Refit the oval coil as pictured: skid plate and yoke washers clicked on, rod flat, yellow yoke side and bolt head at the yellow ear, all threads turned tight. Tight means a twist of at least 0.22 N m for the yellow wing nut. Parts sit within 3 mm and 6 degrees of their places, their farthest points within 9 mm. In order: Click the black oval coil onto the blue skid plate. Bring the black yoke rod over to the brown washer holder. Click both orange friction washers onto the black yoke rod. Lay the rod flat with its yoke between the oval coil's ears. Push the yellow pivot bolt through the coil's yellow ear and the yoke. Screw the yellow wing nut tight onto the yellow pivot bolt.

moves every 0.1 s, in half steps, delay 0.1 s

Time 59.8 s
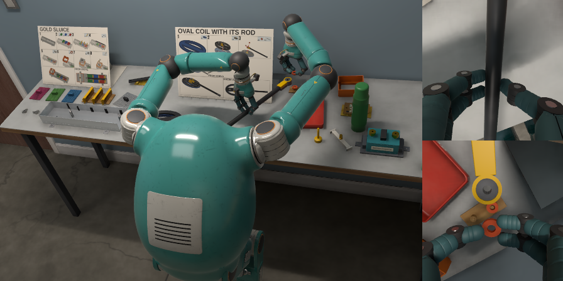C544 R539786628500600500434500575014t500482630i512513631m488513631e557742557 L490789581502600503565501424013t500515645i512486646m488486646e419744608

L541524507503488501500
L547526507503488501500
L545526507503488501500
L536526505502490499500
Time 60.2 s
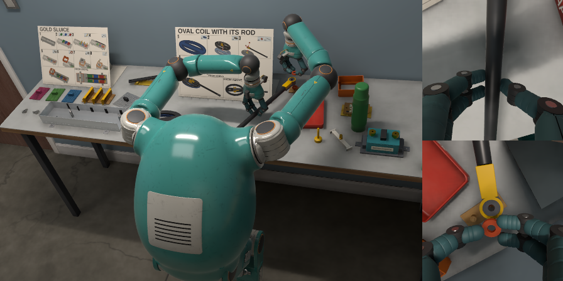C544 R540786628500600500434500575014t500482630i512513631m488513631e557742557 L499795583500600504572503430013t500515645i512486646m488486646e428745604

L522524505502492499500
L510522502
L504518500
L502510499
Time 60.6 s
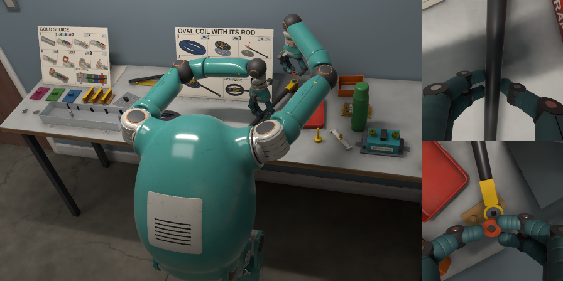C544 R539786628500600500434500575014t500482630i512513631m488513631e557742557 L502800583500600505574503433013t500515645i512486646m488486646e430748603

hold
L500500500
hold
hold
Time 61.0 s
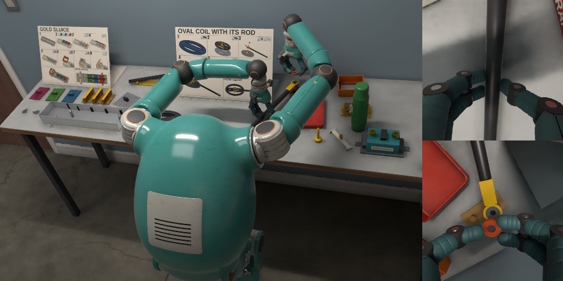C544 R540786628500600500434500575014t500482630i512513631m488513631e557742557 L502801583500600505574503433013t500515645i512486646m488486646e430748603

L499500498
L496502497
Rt500504498i500496497m500496498 L497504499
L500504500
L500504500
